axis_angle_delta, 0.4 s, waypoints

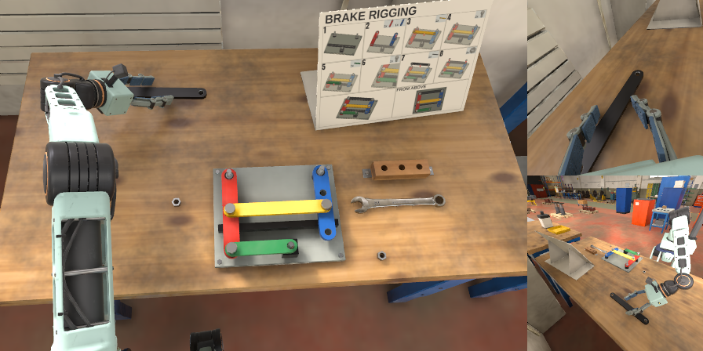R 767 -141 876, 38 -66 -65, -86 -50 0, 70. Base. Camera 76 -222 1812, 38 -14 -91, -23 -97 5

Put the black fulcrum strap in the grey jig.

position: 0.0 0.0 0.0; gripper: 4.4
